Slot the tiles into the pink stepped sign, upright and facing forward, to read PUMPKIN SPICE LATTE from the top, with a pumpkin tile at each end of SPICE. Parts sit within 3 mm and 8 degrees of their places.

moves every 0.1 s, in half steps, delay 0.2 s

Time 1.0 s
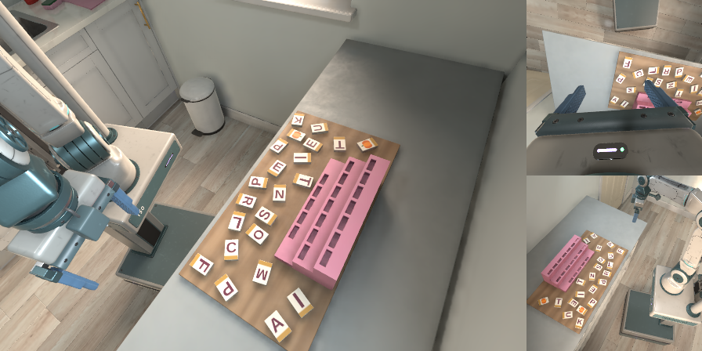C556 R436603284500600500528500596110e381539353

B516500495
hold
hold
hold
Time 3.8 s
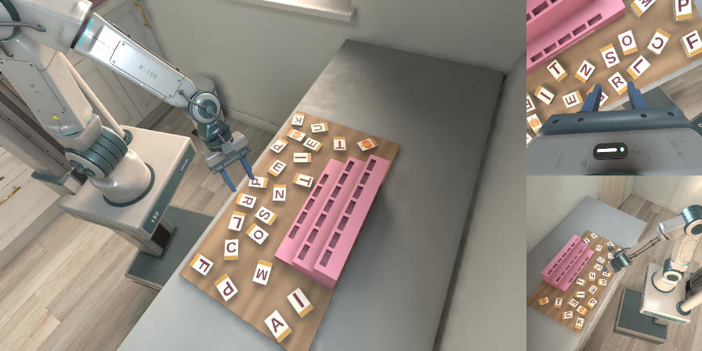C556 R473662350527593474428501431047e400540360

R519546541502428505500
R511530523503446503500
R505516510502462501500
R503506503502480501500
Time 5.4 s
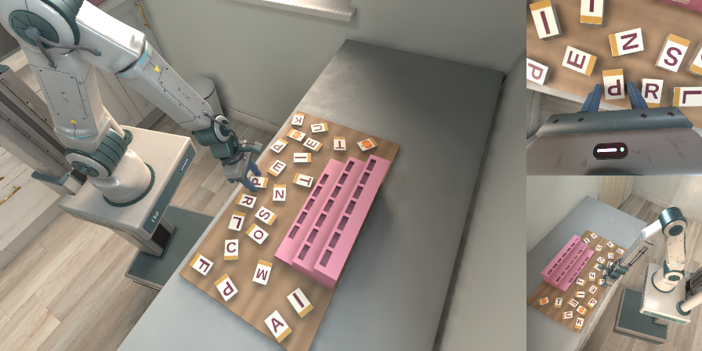C556 R477679360533594493480500402047e417546358

R500500500500500500479
R500500500
hold
hold
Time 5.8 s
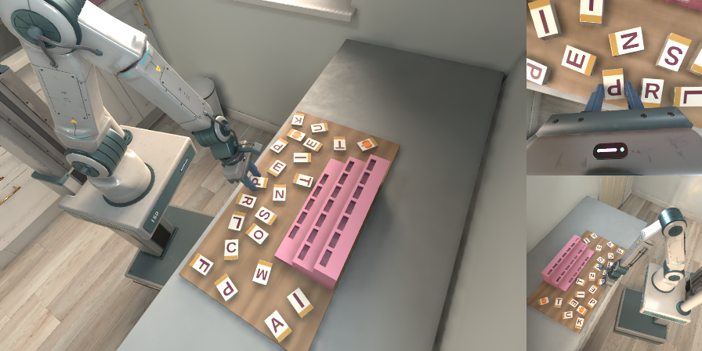C556 R477679360533594493480500402035e417546358

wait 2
R500488500
R500478500503502499500
R505468498515514495500
R513466498530530487500
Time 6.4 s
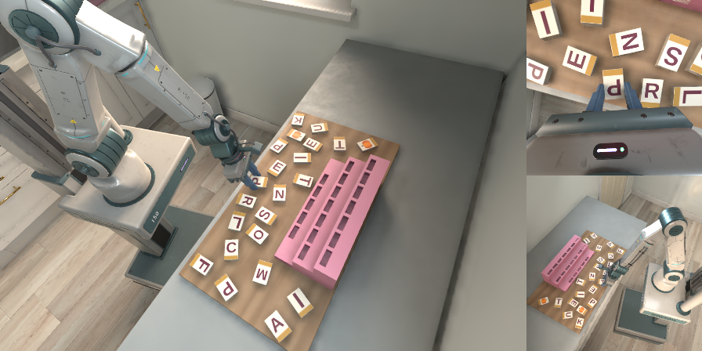C556 R477677360533594493479501402035e415545357

R533464497545546482500
R548462496554556479500
R564460493559562477500
R575456493560562475500
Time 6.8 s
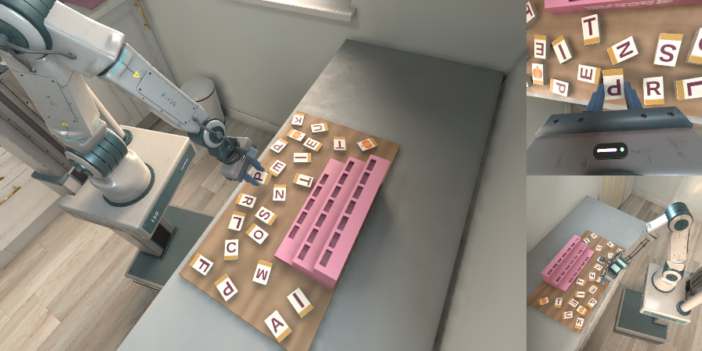C556 R483670360544590508454530416035e409544349

R580454497562564476500
R585454495562564476500
R586454493562564476500
R587456493560564475500
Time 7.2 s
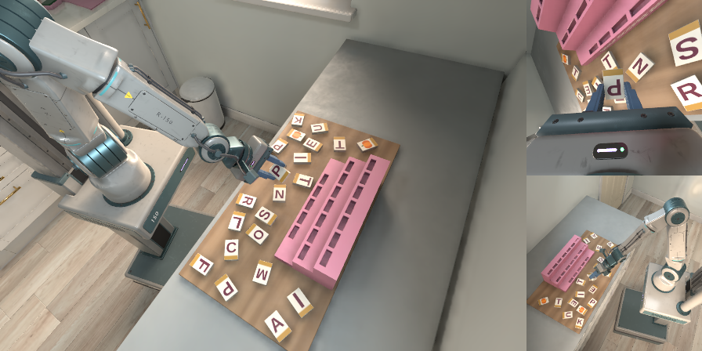C556 R499661358564574519434566464035e410545342

R589456494560564475500
R590458492560564475500
R590460492562564476500
R589462494562566476500
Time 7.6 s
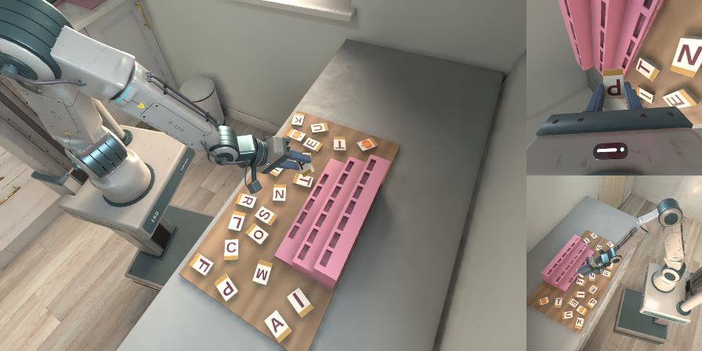C556 R517652357583554512445579525035e418549342

R587464495562566476500e554528509
R587468495560564475500
R583472494560564475500
R580476495561564478500
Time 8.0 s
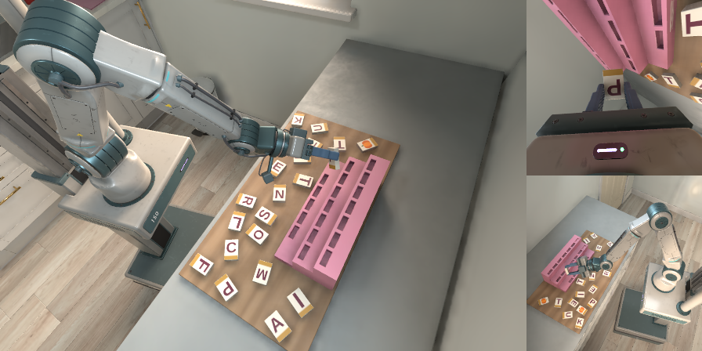C556 R535645355592537491482563575035e428554343

R573482499559562477500
R563490497557560478500e558544515
R547500498549552482500
R532506499540542485500
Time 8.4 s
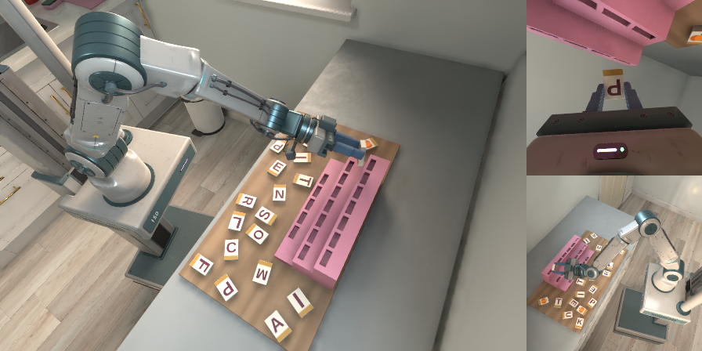C556 R550641353588531464528526592035e441562347

R517508500527528489500
R508510501520520492500
R504506499510512495500
R502504501505506498500
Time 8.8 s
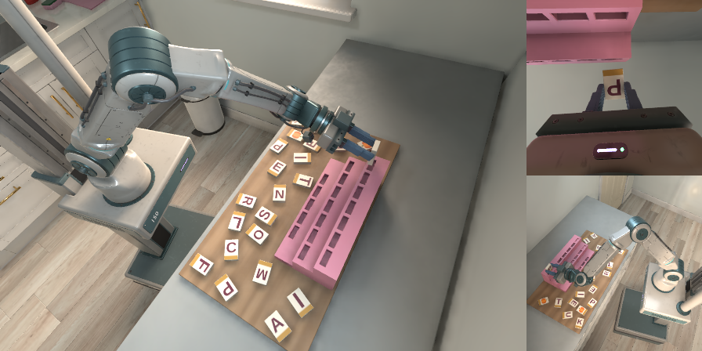C556 R555643353581533452550503586035e447568349

hold
hold
R500500500
R499504497501502503500
R498508495502502505500
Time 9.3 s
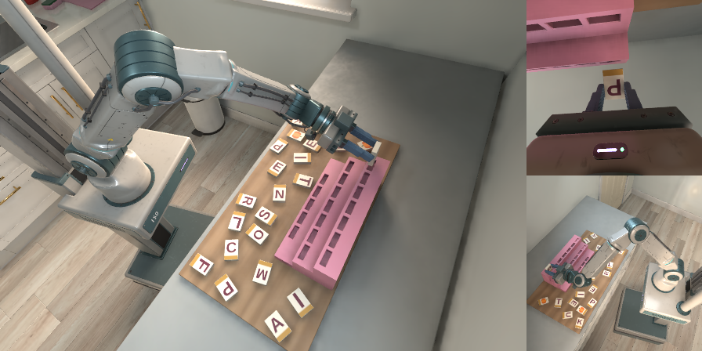C556 R555643353580534450553500585035e448569349

R498510495502502505500
R499512497
R498514499
R500514500
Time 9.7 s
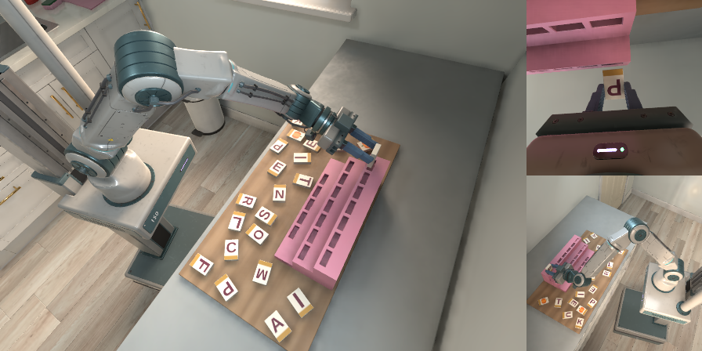C556 R555645352578536450554501584035e448569349

R500512500
R500512500
R500516500
R500518500
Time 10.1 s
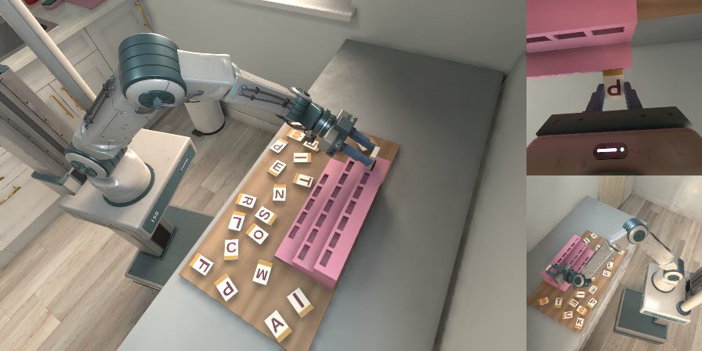C556 R555647352578536449554501584035e449570349

R500520500
hold
hold
hold
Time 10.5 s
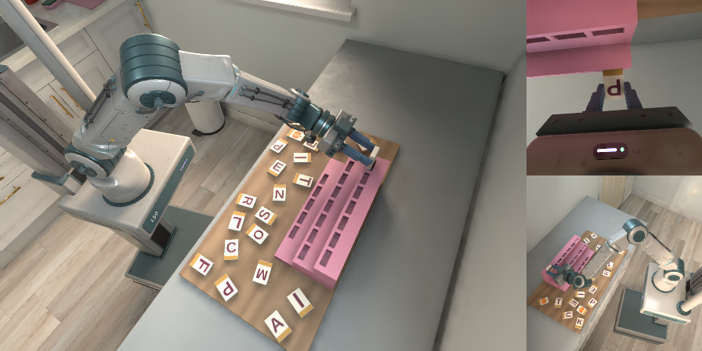C556 R554647352579534449554501584035e450571349

R500516500
R501512498
R501508498503500503500
R503502499502500501500
R503498499500500500500
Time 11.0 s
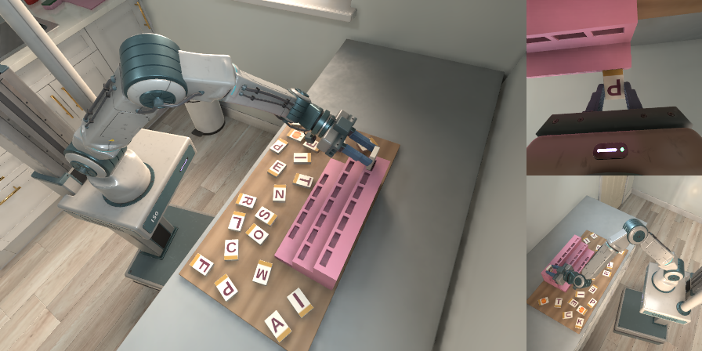C556 R554647352579535449554501584035e449570349

R504494499499500497500
hold
R501498498
R499504497
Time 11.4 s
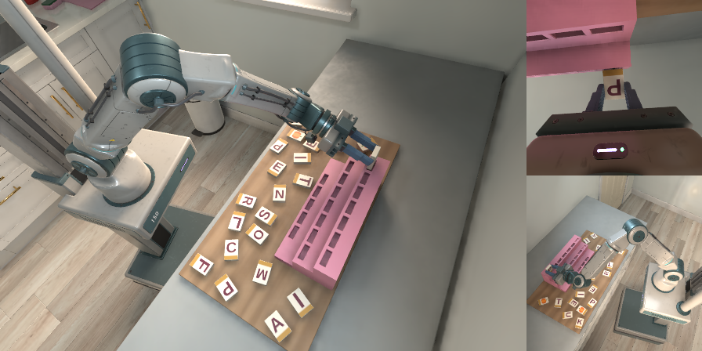C556 R555646352579534449554501584035e449570349

R499510497
R500512500
R500512500
R500512500
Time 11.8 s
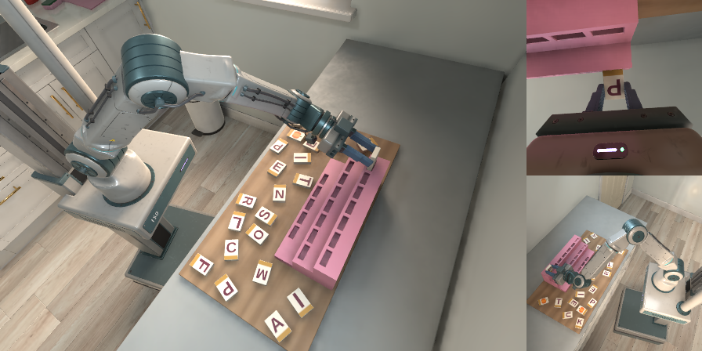C556 R555648352579534449554501584035e450571349

R500510500
hold
hold
hold
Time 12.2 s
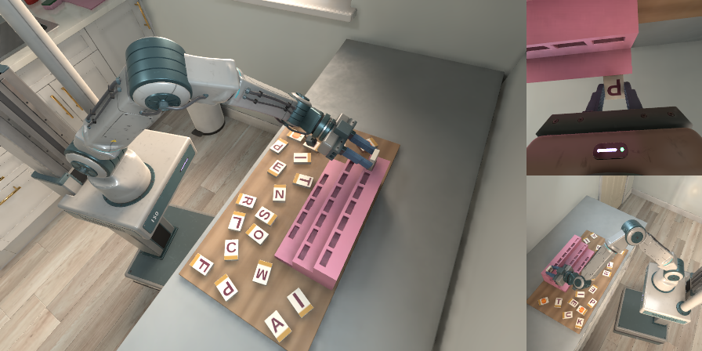C556 R555649352579534449554501584035e451572349

R500500500500500500510
R500500500500500500505
hold
hold
R489496507502500501500e496496494
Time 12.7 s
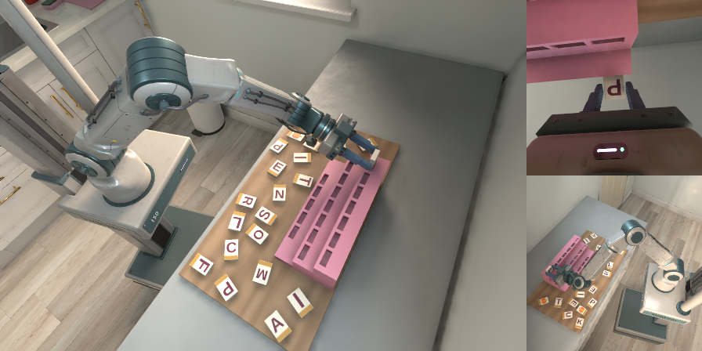C556 R555650352579534449554501584040e451572349

R472488518
R463488527516512497500
R466494535538528490500
R472508543556542486507
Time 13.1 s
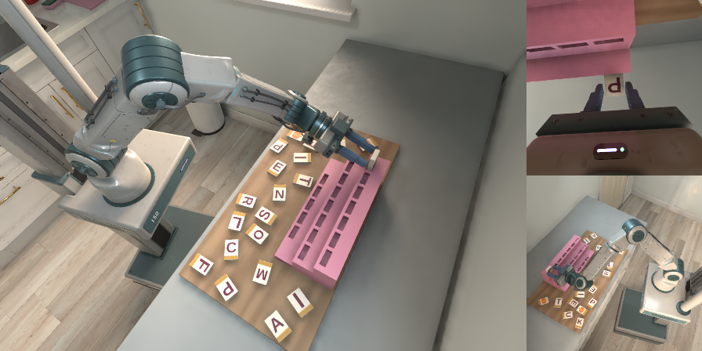C556 R551648355578535448556497583040e449570349

R473514552566550483500
R469518561570552483500
R469522568570554483500e515518505
R468526569570554483500
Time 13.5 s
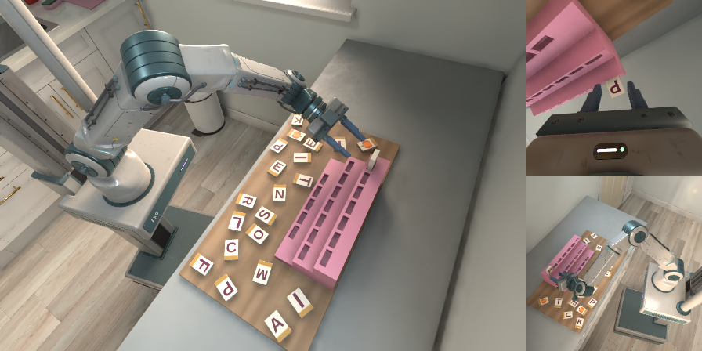C556 R545650365565551444576459551047e450571352

R470530570570552483500
R470528572570552483500
R468530571570552483500
R470530570570552483500
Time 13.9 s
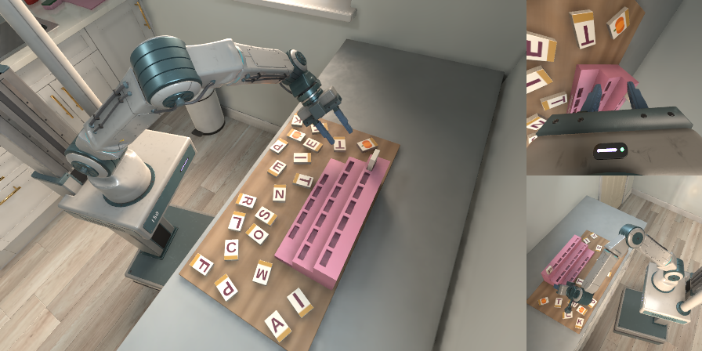C556 R539656380553570451578437495047e453574353

R471530568570552483500e504510482
R471530568570552483500e504510478
R472532564569550485500
R473532563567550484500
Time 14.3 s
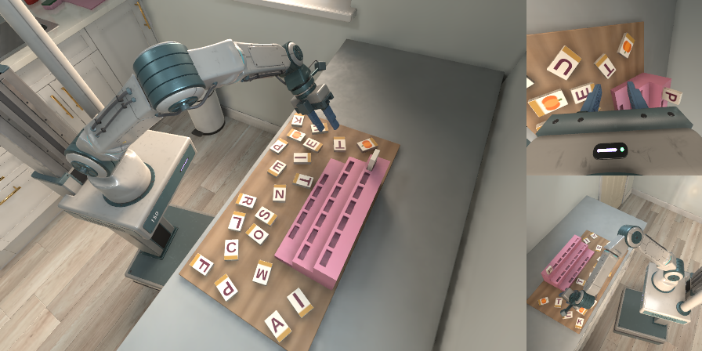C556 R533662394548582470557445439047e454576350

R475530557567548484500
R480528548563546485500
R485524535556540486500e501508479
R489520524544532490500e503510480
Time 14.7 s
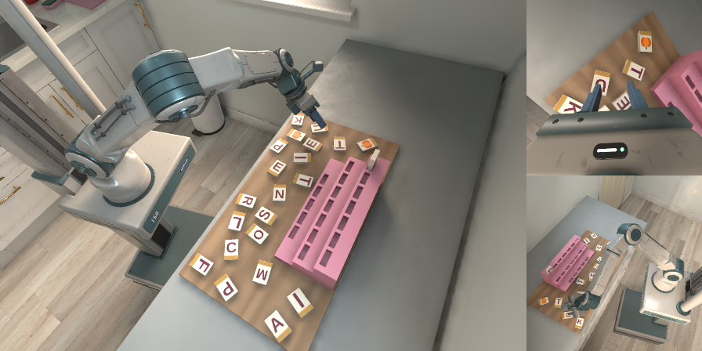C556 R528668406552585493525477406047e453576347

R493514512532524493500
R497508508520514497500
R499504502509506499500
hold
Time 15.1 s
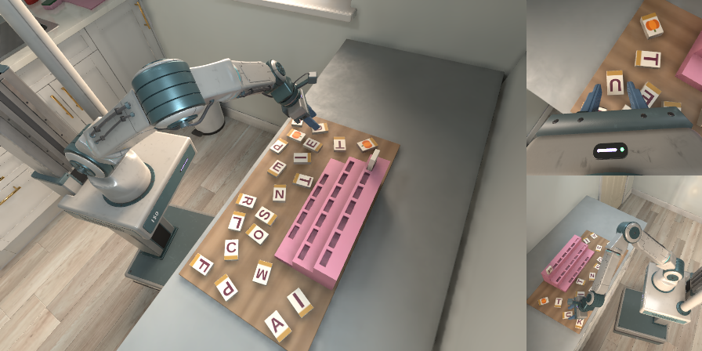C556 R526672409557582503506499400047e454578343

hold
hold
R501518496499500497500
R503538492
R502542494
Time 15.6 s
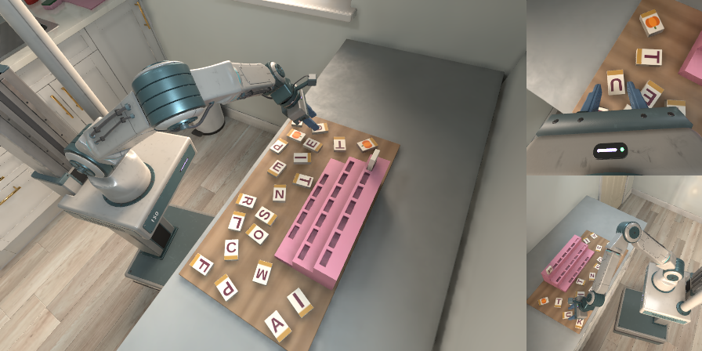C556 R527672409557582504506500400047e454578343

R501528496
R500512500
hold
hold
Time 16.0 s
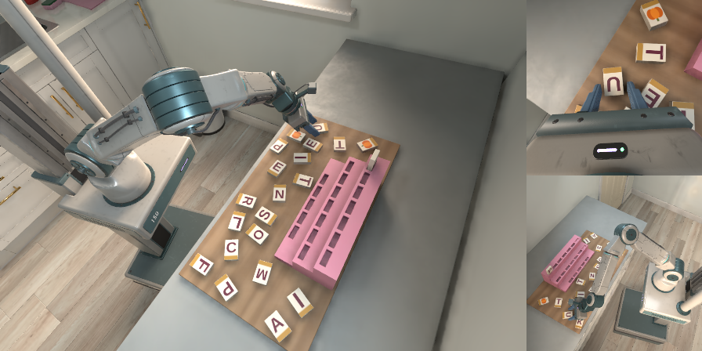C556 R527679408558582503506500400047e457582343

R498500499500498500479
hold
R500500500500500500500
hold
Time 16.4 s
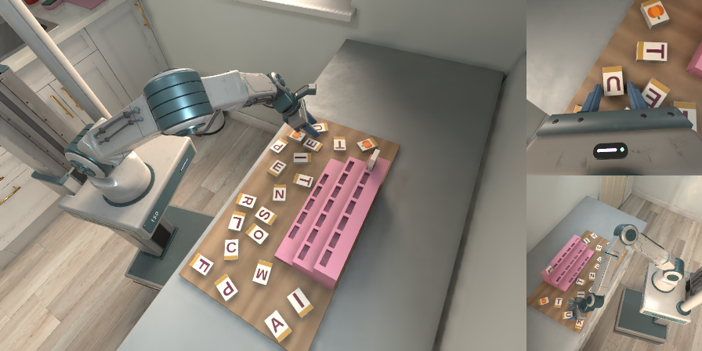C556 R527679408558582504506500400035e456582343

R500500500
hold
hold
R500474500498498499500
R501446496494494500500
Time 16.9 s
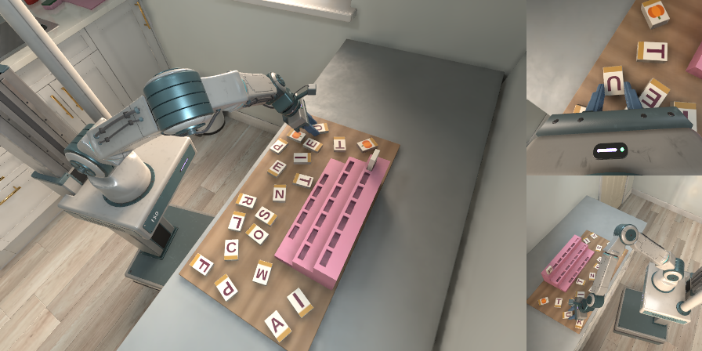C556 R527679408558582503506500400035e457582343

R502416488480480497500e465452498
R506402479465468496500e456446497
R511394464455458494500
R515394452449454494500
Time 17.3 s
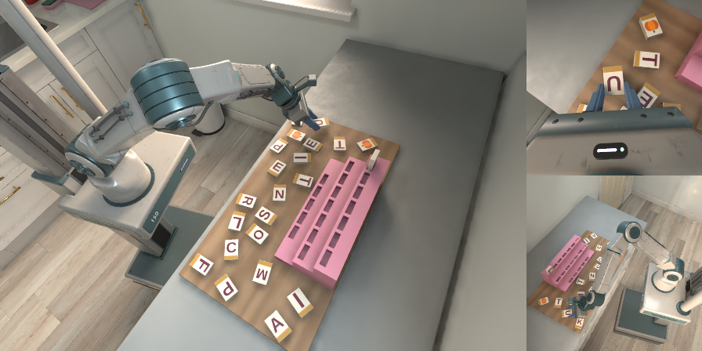C556 R527667407558581501515491402035e450573343

R520402439446450495500
R524410434443448499500
R527418427441448500500
R525424424438448501500e467480480
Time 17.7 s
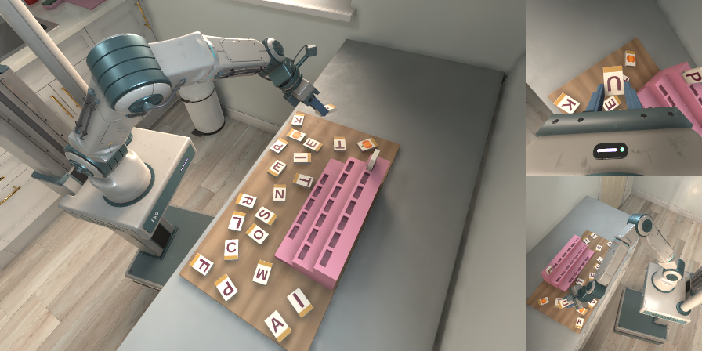C556 R531646397562578493545458421035e440563341

R525432420437450503500e471484479
R526440418437450505500e475488480
R528446417434450506500e479490482
R529454415433450510500
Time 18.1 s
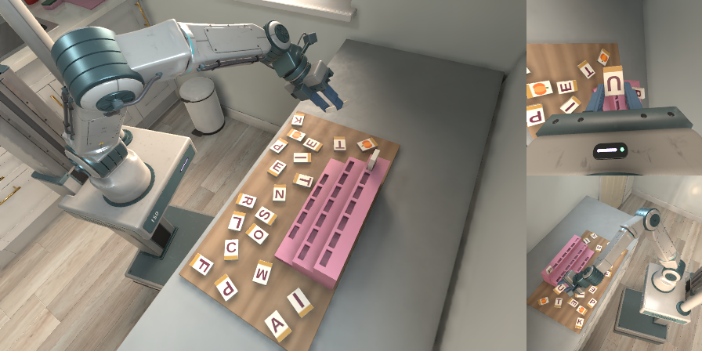C556 R536632381564575483567434466035e433559337

R529466413432450512500
R528478412429450515500
R528494412428450517500
R526510418427452518500
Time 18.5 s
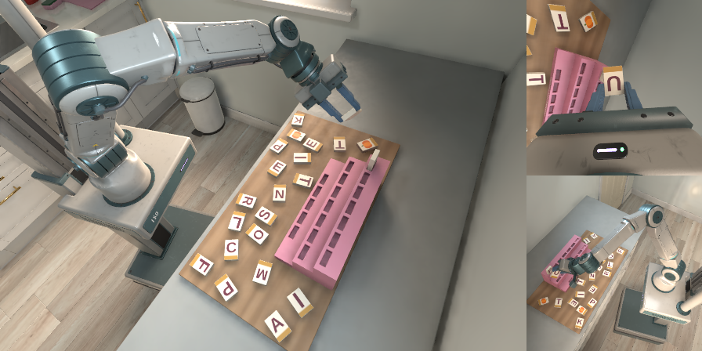C556 R541623364567569472574437523035e431559334

R525534426429456519500
R521552437435460521500
R514566456446468519500e529528489
R508568473458476515500
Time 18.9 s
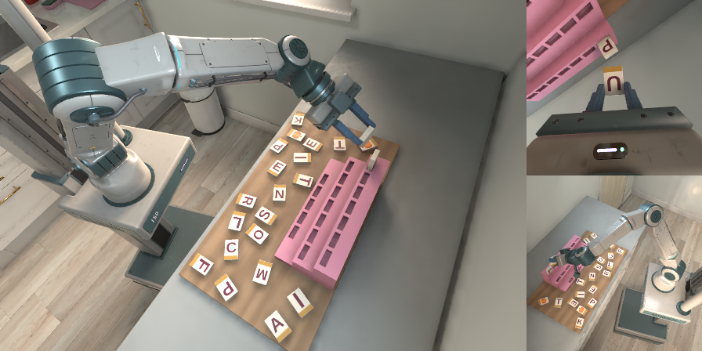C556 R546627347569562462565471570035e433561332

R503558486473486509500
R501542496485492505500
R500526500493496502500
R499514497496498501500
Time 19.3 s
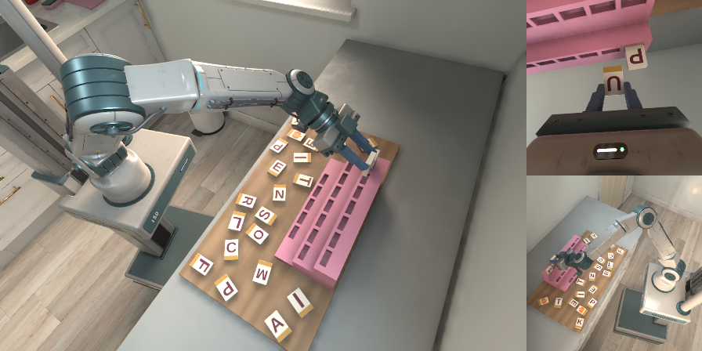C556 R548639342569558457555497584035e438566331

hold
hold
hold
R500500500
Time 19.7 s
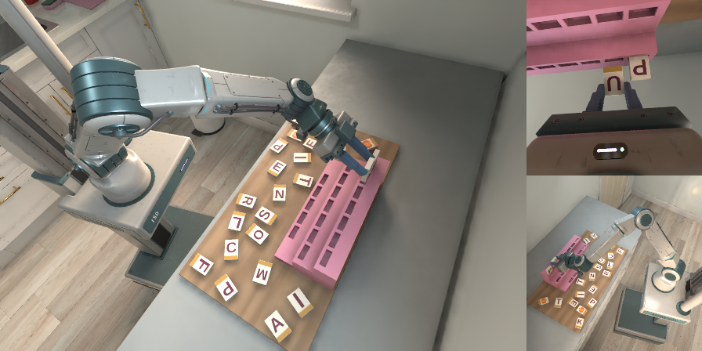C556 R548642342569557456554500584035e439567331

hold
R502506501
R501510503501500503500
R503512503
R503510503
R501510503
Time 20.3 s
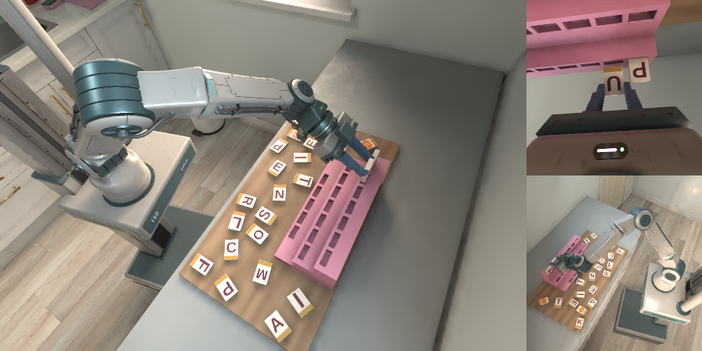C556 R548643342568558456554500584035e440568331

R500512500
R498512499
R500512500
R500512500
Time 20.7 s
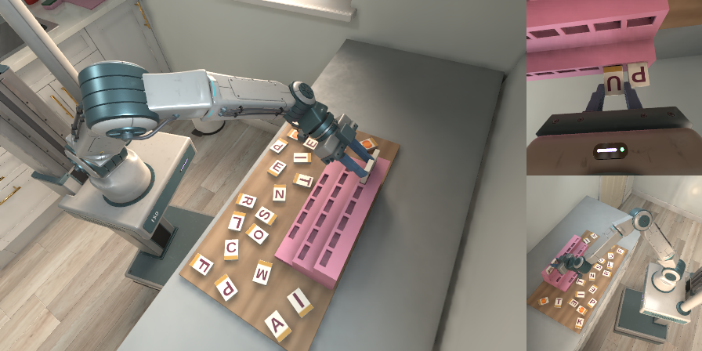C556 R548646343569558456554500584035e441569331

R498512499
R498510499
hold
hold
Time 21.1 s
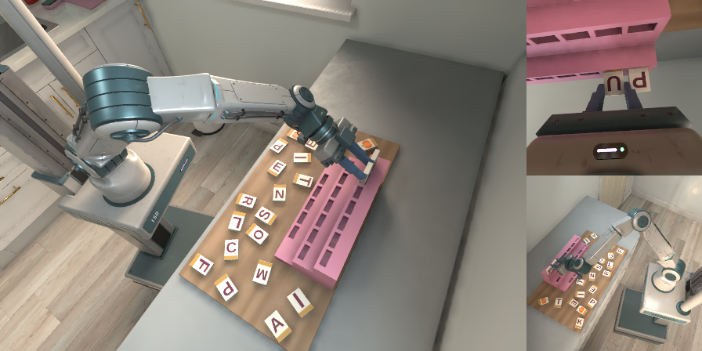C556 R548648343569558456554500584035e442570331

R500500500500500500510
R498500499500500500505
R499500497
hold
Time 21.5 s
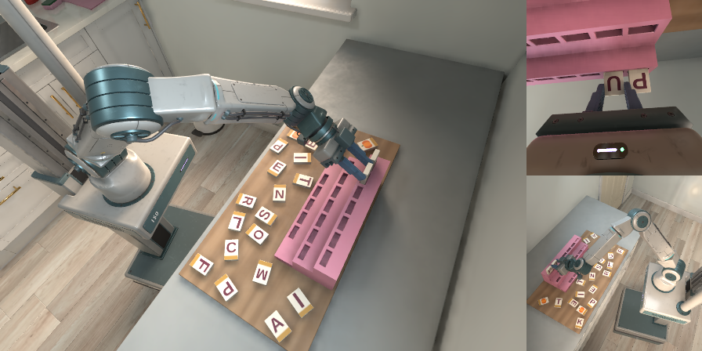C556 R548648342569558456554500584040e442569331

R498498499
R492494504
R484488509502500501500
R479482511e484484498
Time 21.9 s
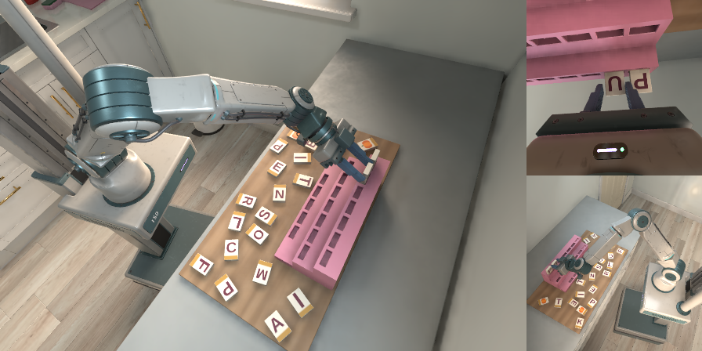C556 R548648343569558456554500584040e441569331

R473482509507500498500e476482491
R462492495529502489500e452476468
R449502475552504480500e429476438
R432514452566504481500e408482414
